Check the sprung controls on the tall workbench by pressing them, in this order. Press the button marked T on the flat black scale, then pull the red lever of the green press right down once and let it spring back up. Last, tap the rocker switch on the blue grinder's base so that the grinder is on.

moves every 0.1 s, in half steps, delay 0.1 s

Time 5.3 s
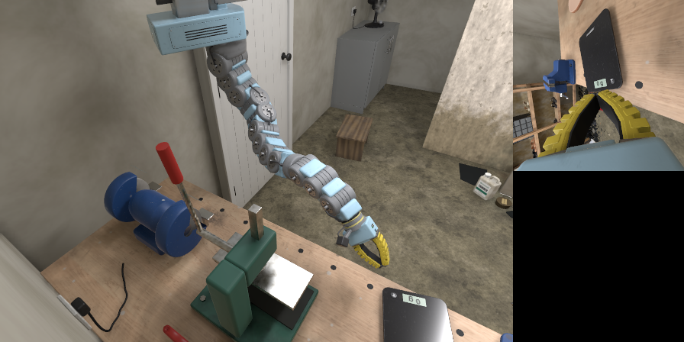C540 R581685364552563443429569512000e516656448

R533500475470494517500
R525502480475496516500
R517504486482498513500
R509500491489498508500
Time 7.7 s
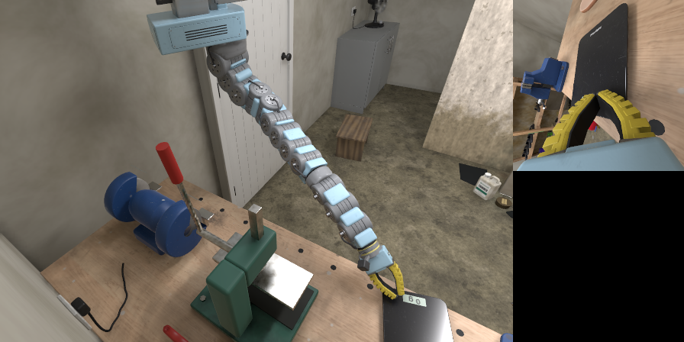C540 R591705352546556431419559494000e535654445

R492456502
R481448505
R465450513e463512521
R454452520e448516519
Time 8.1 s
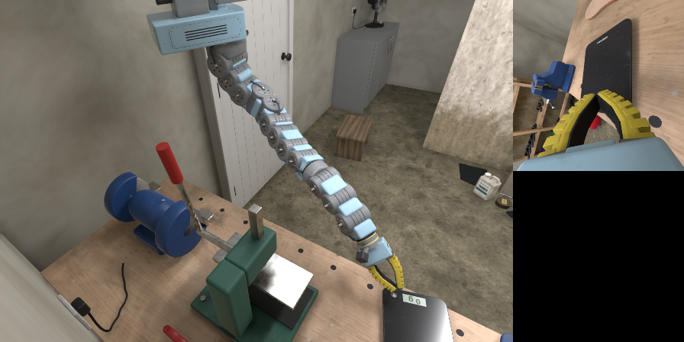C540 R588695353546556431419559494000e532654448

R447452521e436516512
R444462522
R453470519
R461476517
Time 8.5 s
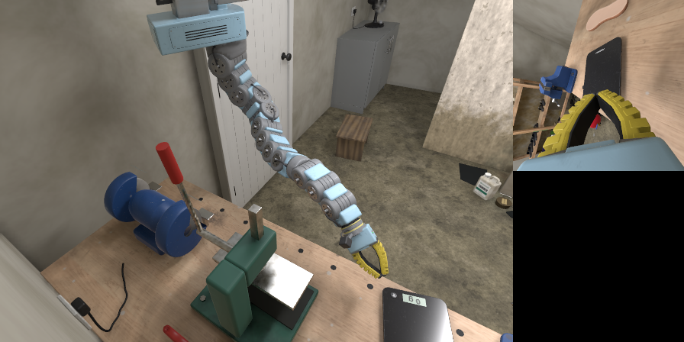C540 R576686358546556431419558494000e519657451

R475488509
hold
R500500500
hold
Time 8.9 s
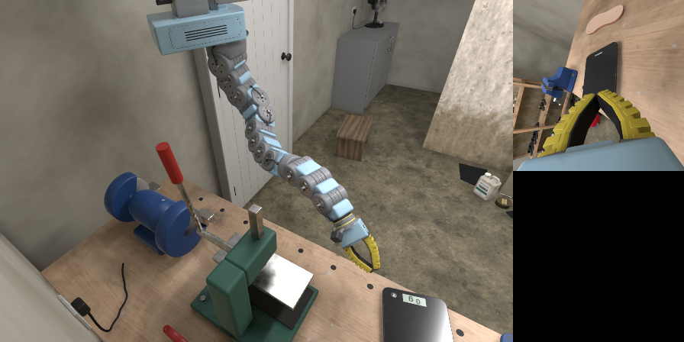C540 R572683360546556431419559494000e511658451

hold
hold
hold
R500494500e497496501
R500486500e500486500
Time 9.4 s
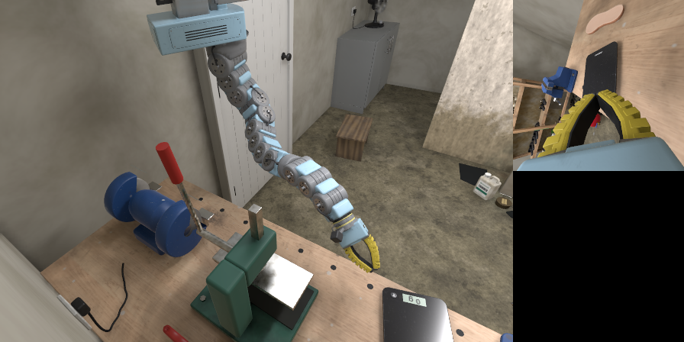C540 R572683360546556431419559494000e511658451

R501478498e500476500
R500470500e500468500
R500460500e499460502
R498456499e498456499
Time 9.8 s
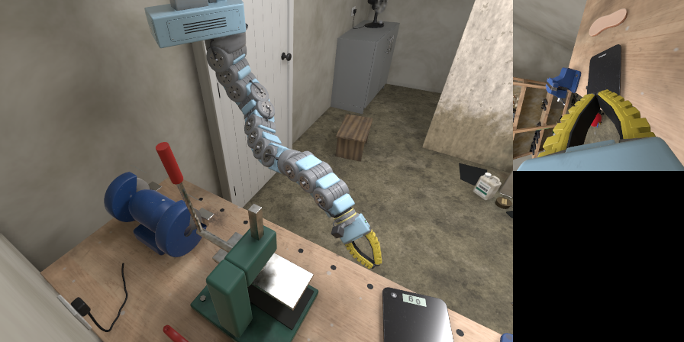C540 R572677360546556431419559494000e511653451

R500448500e498452499
R500444500e500448500
R500452500e500454500
R500458500e500458500
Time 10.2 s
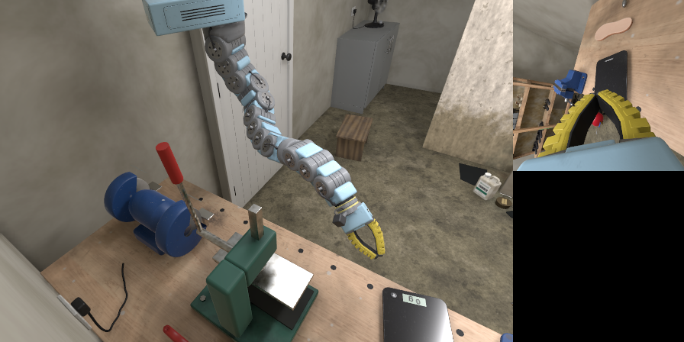C540 R572666360546556431419559494000e511643451

R500458500e500458500
R500460500e500460500
R500462500e500462500
R502460501e500460500
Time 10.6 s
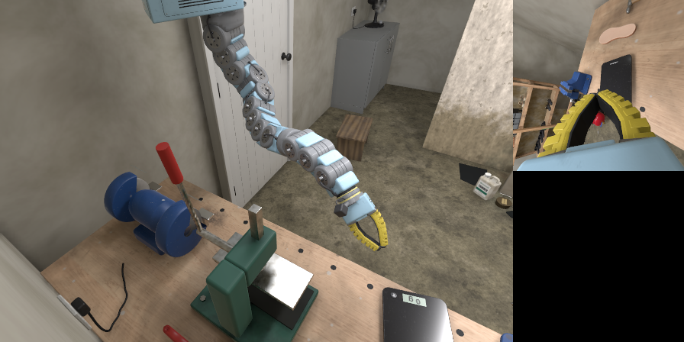C540 R572657360546556431419559494000e511634451

R502458501e500458500
R501456498e500456500
R498456499e500454500
R500454500e499456502
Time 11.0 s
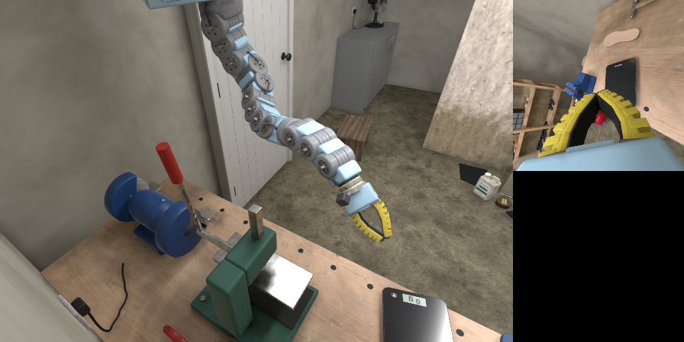C540 R572647360546556431419559494000e511625451

R500462500e500462500
R500462500e500462500
R500462500e499462502
R500464500e500464500
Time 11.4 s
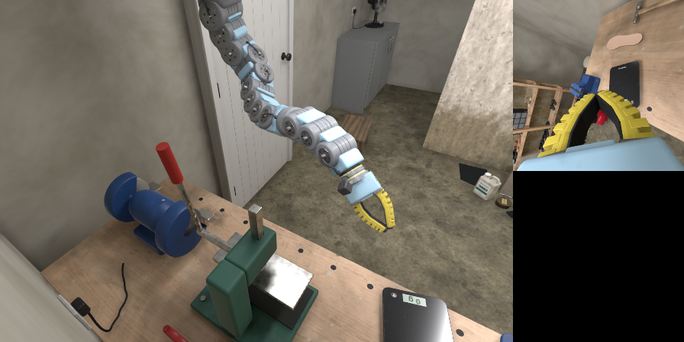C540 R572638360546556431419559494000e511615451

R500466500e500464500
R500462500e500460500
R500456500e500456500
R500456500e500456500
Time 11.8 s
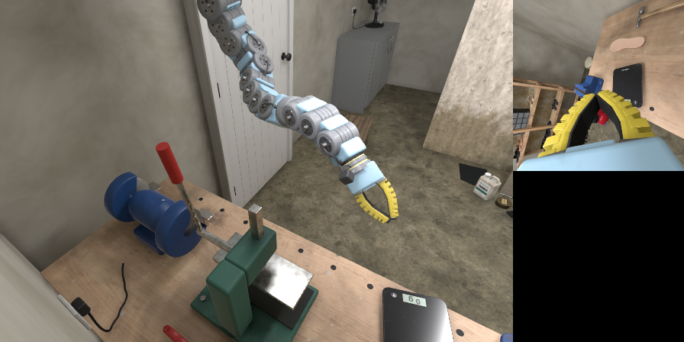C540 R572630360546556431419559494000e511607451

R500458500e500458500
R500460500e500460500
R500460500e500460500
R502464501e499462502
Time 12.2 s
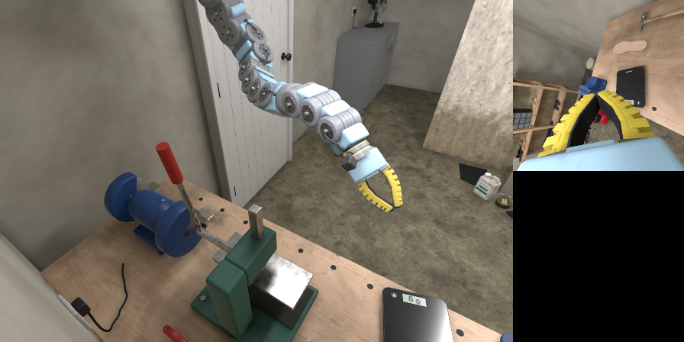C540 R572620360546556431419559494000e511598451

R500472500e501464503
R500482500e502476501
R500490500e500490500
Re497500501
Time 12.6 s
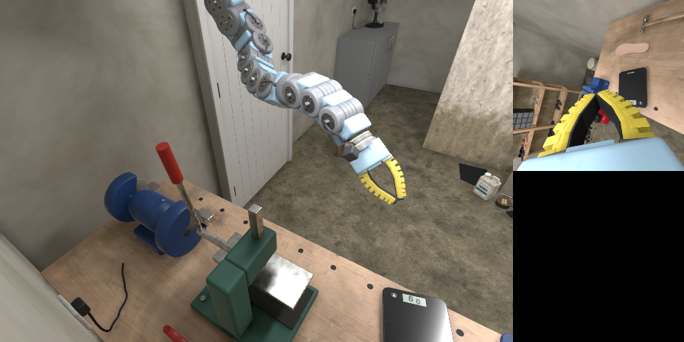C540 R572615360546556431419559494000e511590451

hold
hold
R498498499
hold
R490498506499502502540
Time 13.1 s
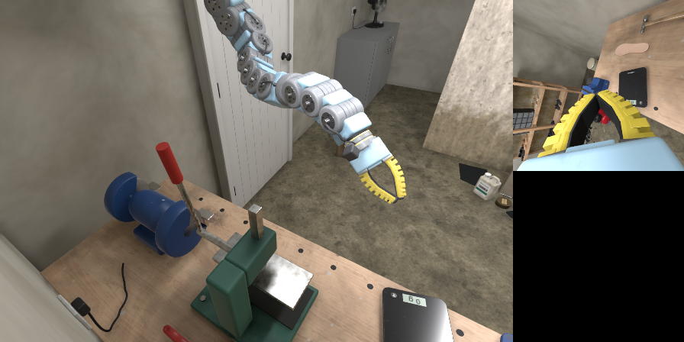C540 R572615360546556431419559494000e511590451

R474498518497504505540
R456498533496508507540
R442496543497512510540
R430498550498514512540
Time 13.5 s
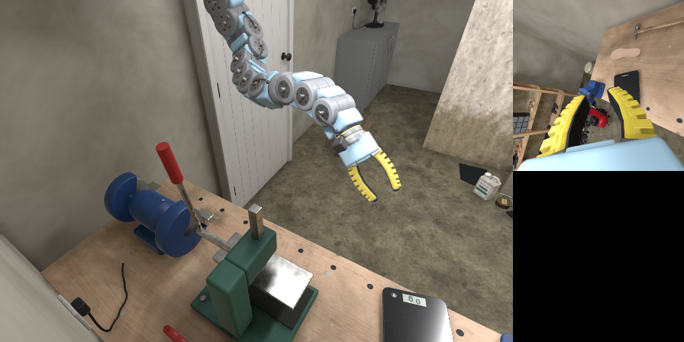C540 R565614365540556428417555497045e505592453

R423496556497516514538
R419500558497516514500
R421500555497514514500
R422500550498514515500e441498520
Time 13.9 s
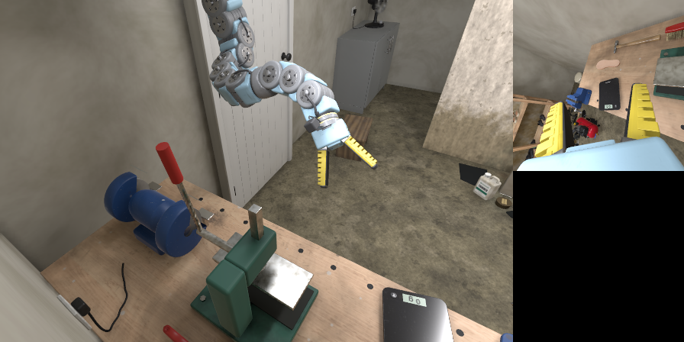C540 R548613378525557421411546505092e487591459

R420500549499514513500e453520519
R418496548498516512500e462534527
R413492545497516514500e469536531
R408490542498518515500e466520529
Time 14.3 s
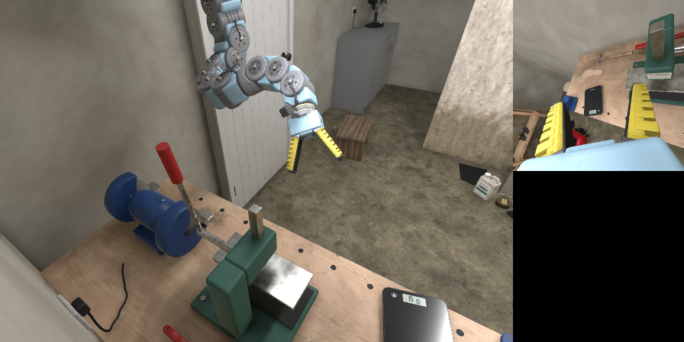C540 R530612389511556418408537513092e475594465

R401490541497520517500
R411490537497518517500
R440492521499514511500
R467494506501508507500
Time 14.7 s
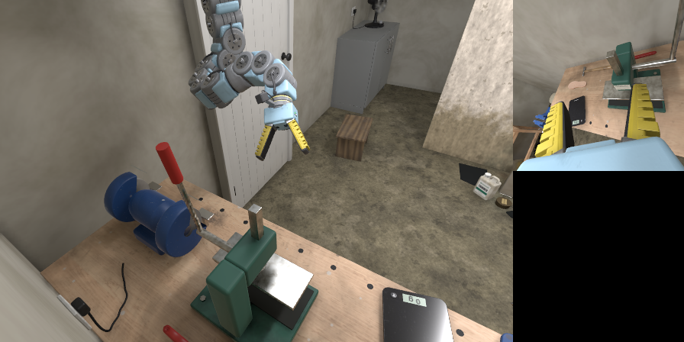C540 R511610398495554416407528524092e466597472

R479494504500506504500
R482494504500504504500e507516508
R484494505500504504500e520534513
R486490504498504503500e537552523
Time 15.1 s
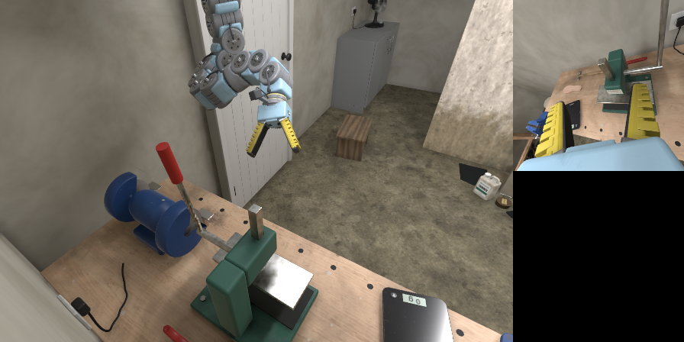C540 R506609399490553416407525527092e464598473

R485492503498504503500e555564533
R476502507500506504500e559560538
R475504509500506504500e544542532
R476498505500506504500e535526524
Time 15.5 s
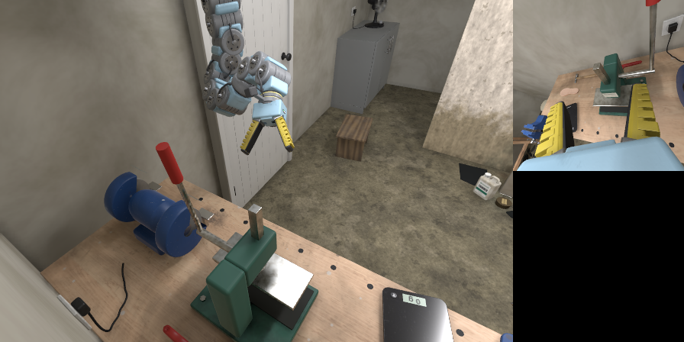C540 R502608400487553416407523529092e475610479

R460488503498510508500e545524525
R438480504496514511500e558524532
R423474503497516514500e557516525
R413466492495520518500e543502506
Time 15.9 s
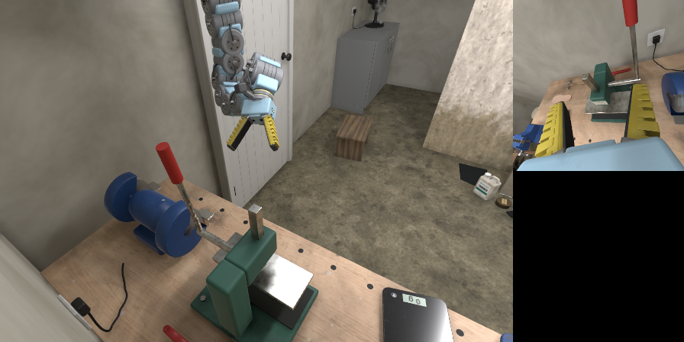C540 R491605401477551417408518536092e484615486

R408458480495522518500e534492485
R412452469496520519500e535482467
R419448457496520519500e537474454
R430446445495520518500e524468440
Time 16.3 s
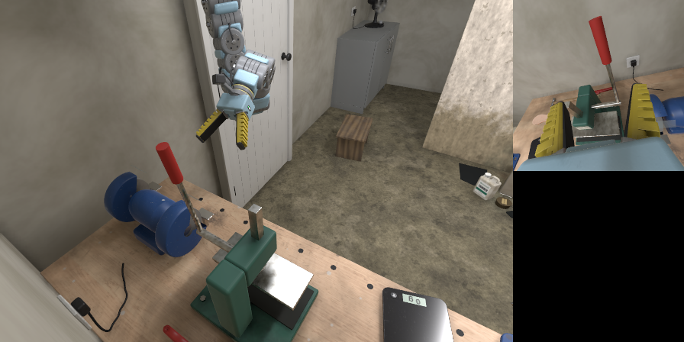C540 R471596396460545420413507548092e493614483

R437452437497516514500e497470432
R439462429495510509500e477472430
R441478421497506505500e468478434
R443488422e464480441
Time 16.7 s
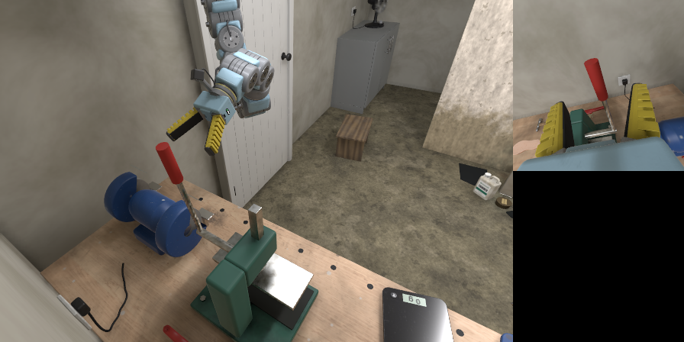C540 R457588381448540425418500557092e494607468

R447496427e463484452
R457498442
R468498455
R476498466
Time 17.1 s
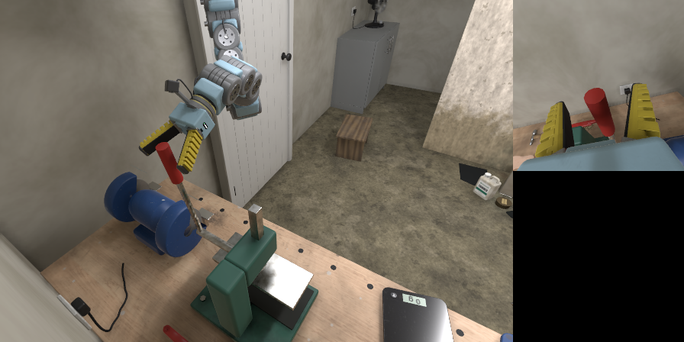C540 R447587367446539425419500558092e487602456

R483502477
R491502488
hold
hold
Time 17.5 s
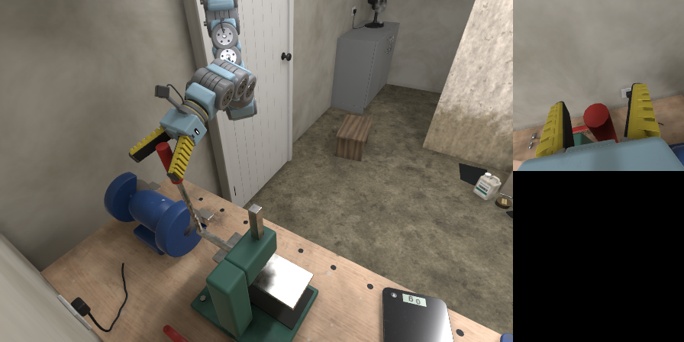C540 R444587362447539425418500558092e484601453

hold
R500498500500500500460
R500498500500500500460
R500500500500500500460
R500500500500500500460
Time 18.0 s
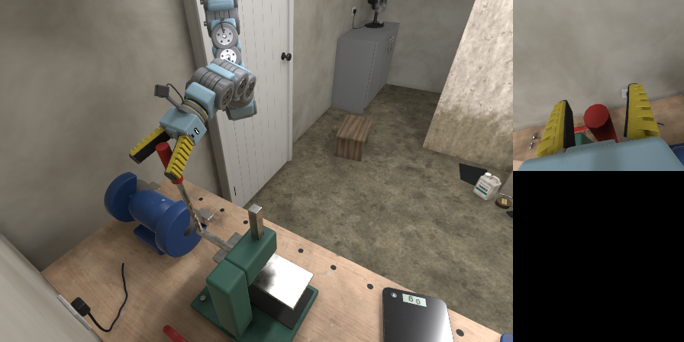C540 R444587362447539425418500558078e484601453

R500500500500500500460
R500500500500500500460
hold
hold
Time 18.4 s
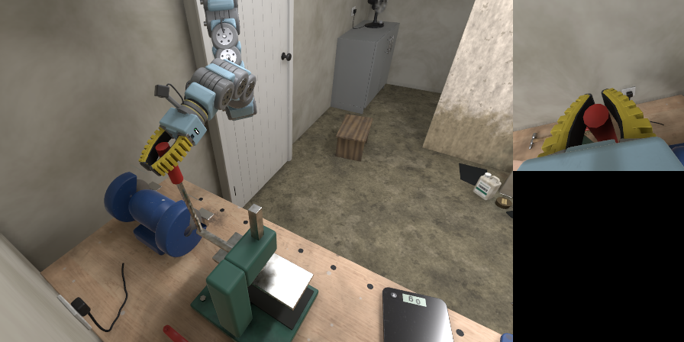C540 R444587362447539425418500558006e484601453

R501498503
R508494514
R519492524
R524494534
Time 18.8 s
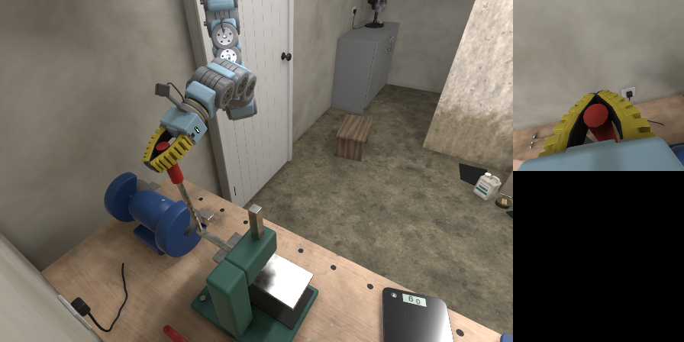C540 R445586364447539424418500557000e484601454

R530496544
R540498559503500499500
R549500569
R554508576504500497500e541516553
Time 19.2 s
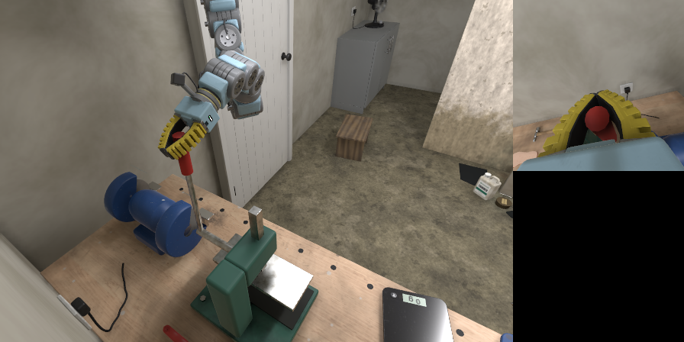C540 R452585374448539424418500557000e489603460

R556514580e548518561
R555524581e559520570
R555528579504502497500e572518577
R554540576e562522581
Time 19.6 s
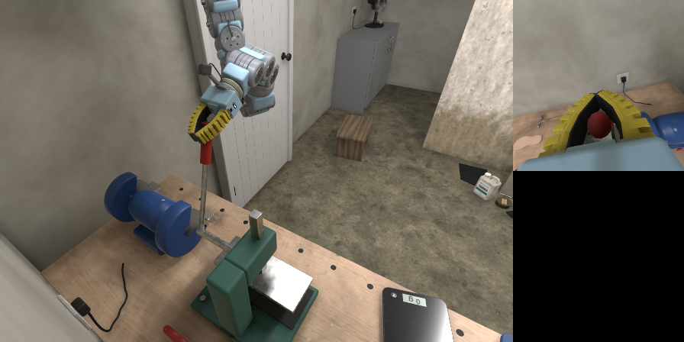C540 R464588391448540424418501557000e499608474

R550548574e537530581
R548554570504500497500e520536580
R547562568e529530587
R543568563505502498500e532526591
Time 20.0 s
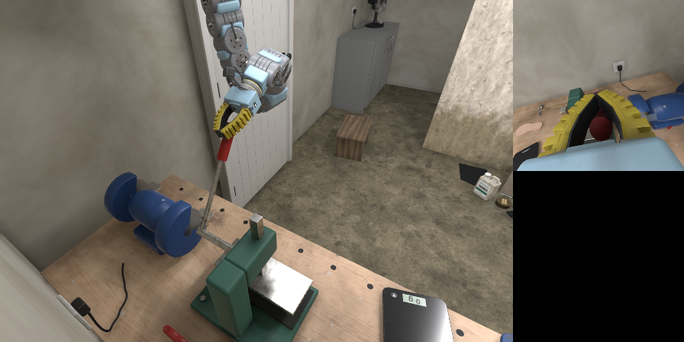C540 R475598407449543425418501557000e508614492

R540576559e514530586
R537578553503500499500
R534580549
R532586545504500497500
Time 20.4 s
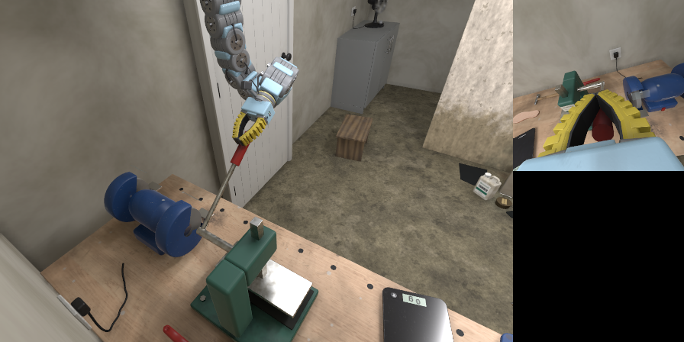C540 R484614420449544426418500557000e512621512

R528590541
R523592533504500497500
R519596527e489526544
R514596519504500497500e491524536
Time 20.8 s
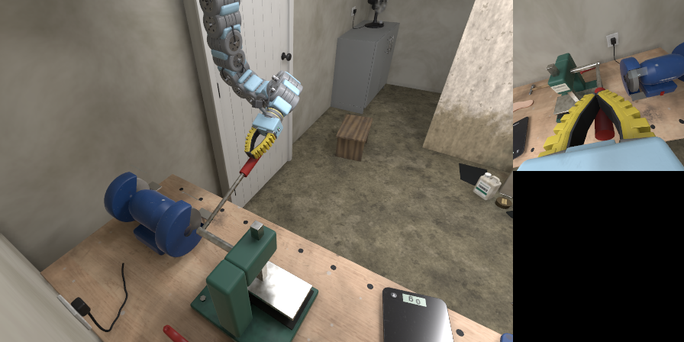C540 R490633429449546427418500557000e507629525

R510596515e487526527
R506590510504498497500
R504580505505498496500
R501562503
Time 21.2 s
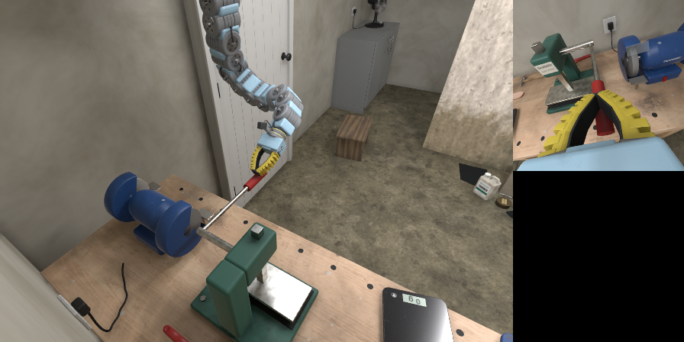C540 R493654432449547428418500558000e505635531

R498546499
R498536499
R497526496
R499520497
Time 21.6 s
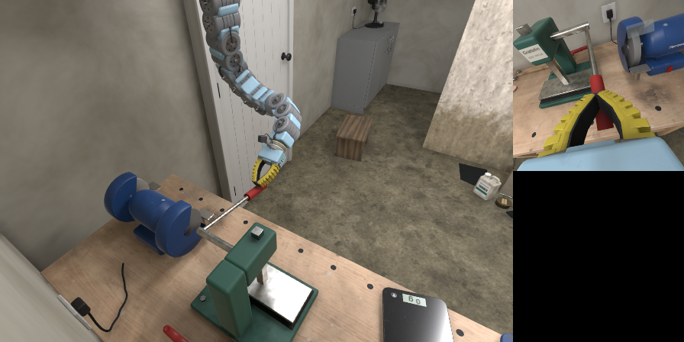C540 R493665432450549428418500557000e502638531

R499514497
hold
hold
R512504516e510496515
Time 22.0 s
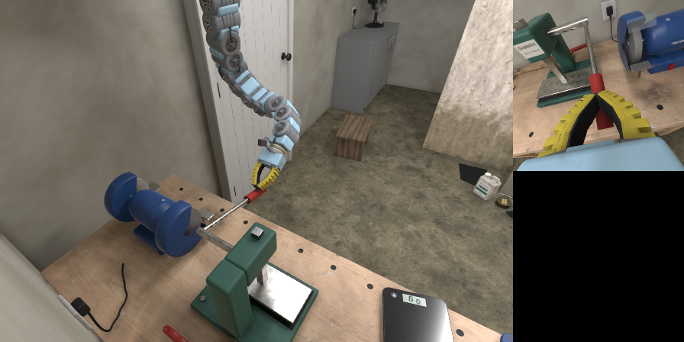C540 R492668431450549428418500557000e502639530

R523504536
R538502555
R538502563502500497500
R500506562500498488500
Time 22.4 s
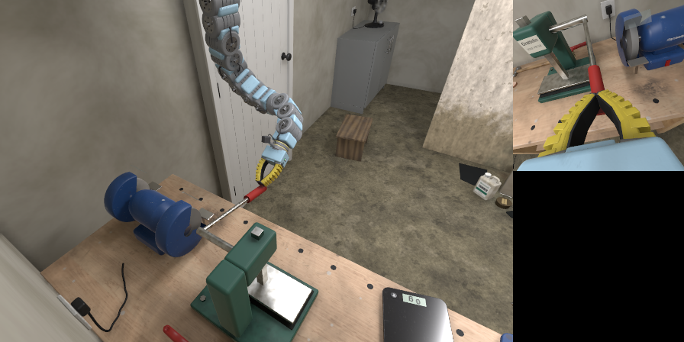C540 R497668438450549428418501557000e503638536

R451508551496498479500e448488572
R414516539494498478500e432490568
R406516521492498477500e430492555
R404518513492498477500
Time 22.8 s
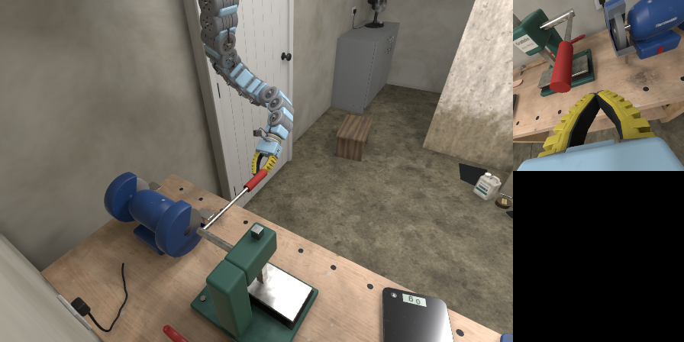C540 R490670449459553426418513555000e494636550

R407518507492498477500
R417516501494498483500
R428512498494498485500
R435512498496498486500
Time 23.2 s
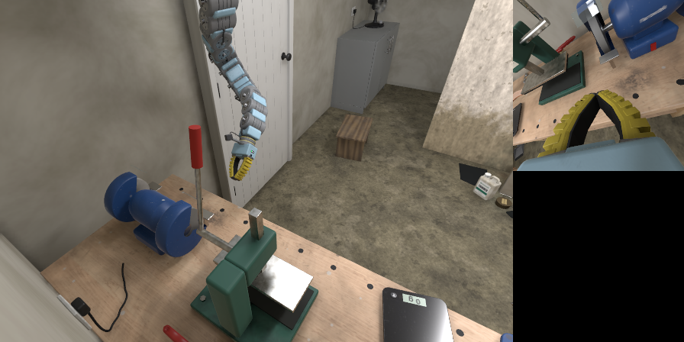C540 R470675451469556424420528554000e480637557

R440512501498498487500
R446512497497498489500
R446512497497498489500
R445512499498498487500
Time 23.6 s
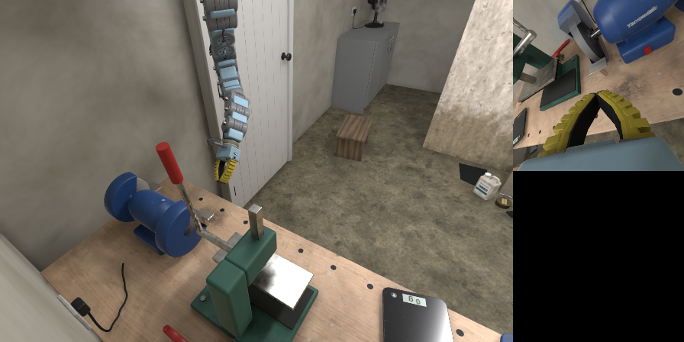C540 R457677450475558422423537552000e465639558

R444514501498500487500
R444514501498500487500
R445512499498498487500e442480502
R440514501501498487500
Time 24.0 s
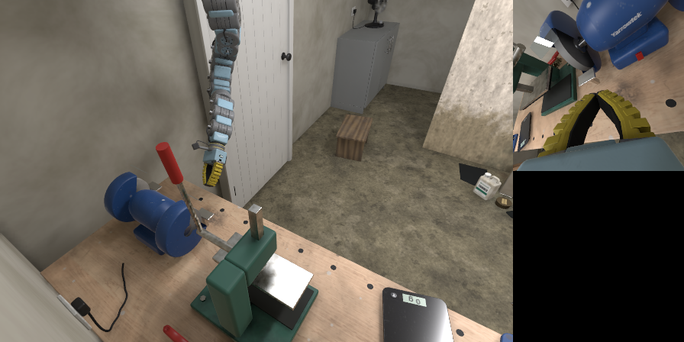C540 R445680450481558421427545551000e450636558

R439514503499498486500
R443512503500500488500
R460508503499500490500
R471506502499500493500
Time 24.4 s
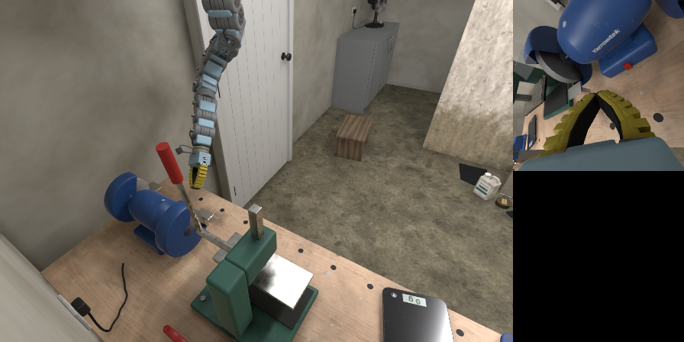C540 R432683450488560421431552550000e435629557

R477506503500500496500
R490502501
R497500501
hold
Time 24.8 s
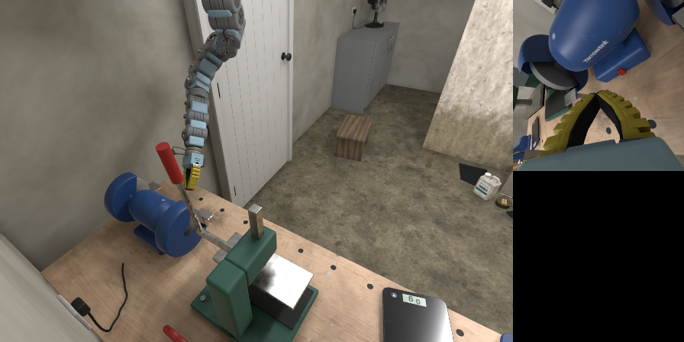C540 R426684451490560421433555550000e429626556

hold
R498522492
R492546486
R486562481
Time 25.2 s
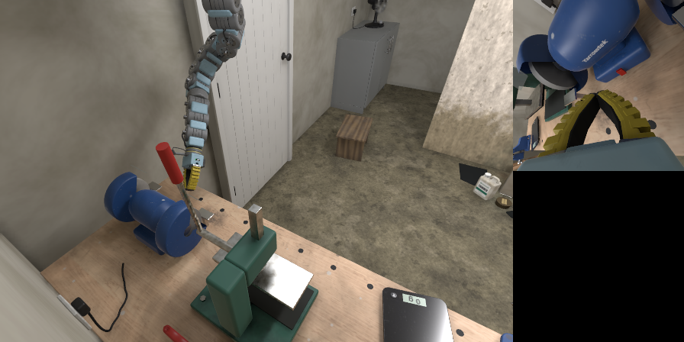C540 R426686450490560421433555550000e429628555

R484570480
R483568477
R484560475
R485550478
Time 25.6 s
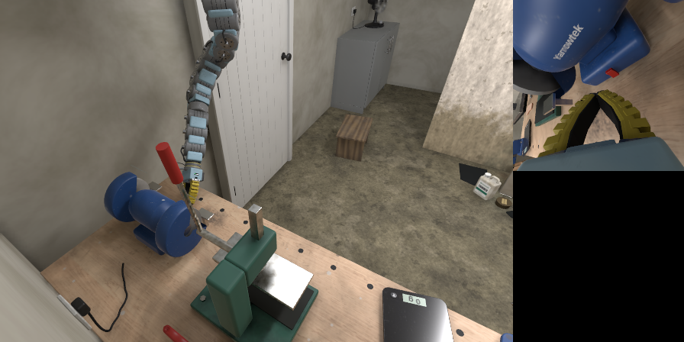C540 R423700445491559420433556549000e429637548

R484536480
R486520481
R486510483
R492502486
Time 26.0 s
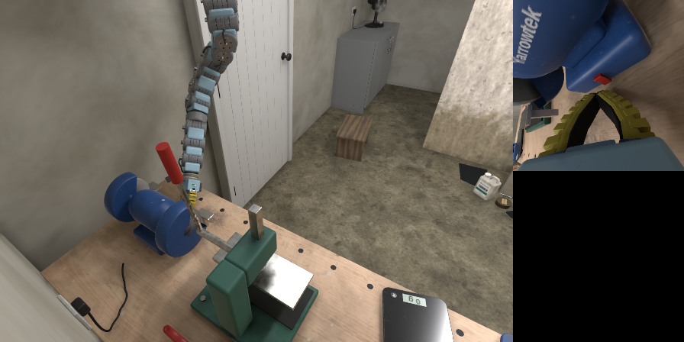C540 R419709440491560420433555549000e428641541

R491500488
R491502491
R491500491
R493500492
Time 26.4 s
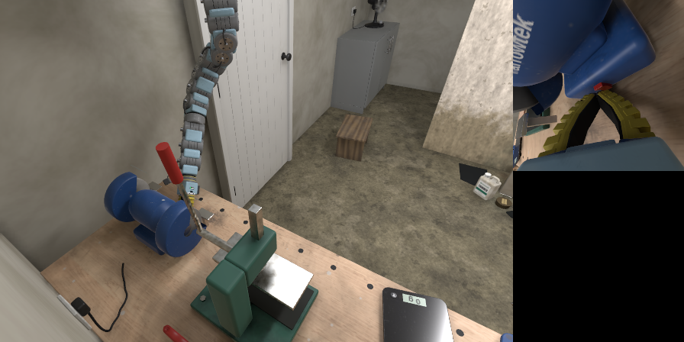C540 R418709438491560421433555550000e427641538

R494500494
R503498504
R509494517
R520476530
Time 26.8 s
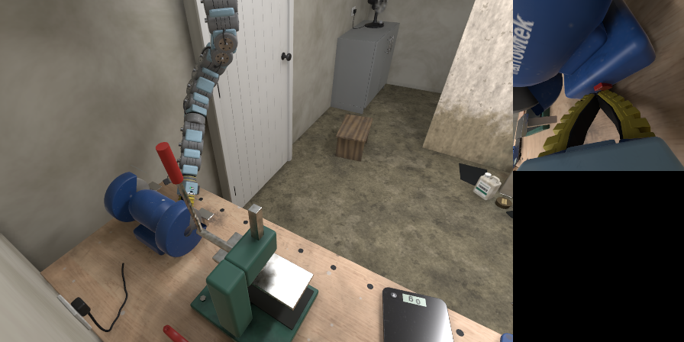C540 R418709438490560421433555550000e427641539

R525454537
R523432536
R523416533e491446550
R524416532
